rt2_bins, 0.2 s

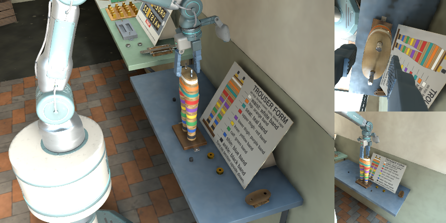R 539 -59 318, 10 -1 -99, 99 -9 10, 59. Base. Camera -8 -1138 1041, 29 74 -60, 92 -39 -4

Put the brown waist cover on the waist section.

0 130 117 154 128 128 141 88 128 128 128
